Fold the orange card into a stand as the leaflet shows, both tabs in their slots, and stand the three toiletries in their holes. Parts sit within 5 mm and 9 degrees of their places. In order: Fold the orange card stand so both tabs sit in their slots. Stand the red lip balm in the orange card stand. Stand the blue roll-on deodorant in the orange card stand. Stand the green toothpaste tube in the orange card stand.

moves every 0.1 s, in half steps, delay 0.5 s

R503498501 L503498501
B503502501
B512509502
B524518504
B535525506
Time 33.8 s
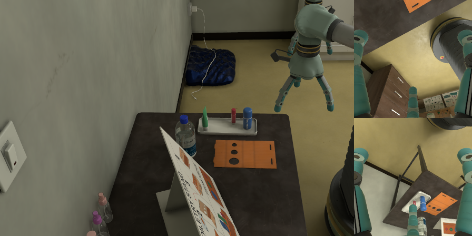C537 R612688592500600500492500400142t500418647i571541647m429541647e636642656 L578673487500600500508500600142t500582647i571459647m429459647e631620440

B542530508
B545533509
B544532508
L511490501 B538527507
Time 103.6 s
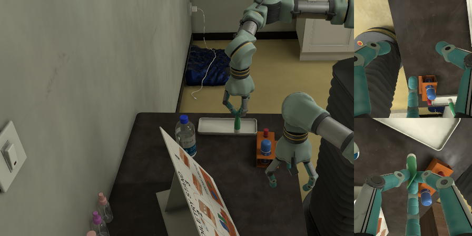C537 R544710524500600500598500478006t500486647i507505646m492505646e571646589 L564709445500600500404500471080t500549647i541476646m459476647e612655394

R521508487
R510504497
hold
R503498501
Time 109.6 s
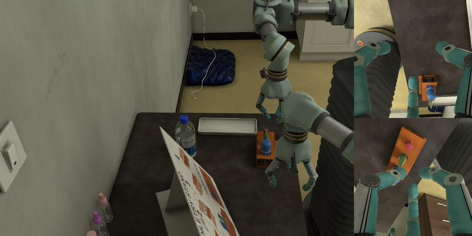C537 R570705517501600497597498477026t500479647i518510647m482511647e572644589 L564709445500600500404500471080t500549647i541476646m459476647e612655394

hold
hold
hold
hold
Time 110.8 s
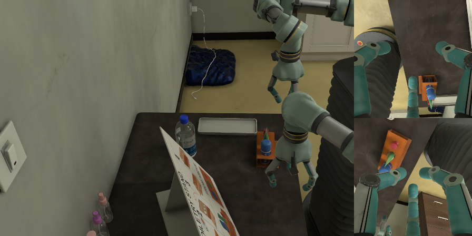C537 R577697521501600497597498477026t500479647i518510647m482511647e573640593 L564709445500600500404500471080t500549647i541476646m459476647e612655394

done
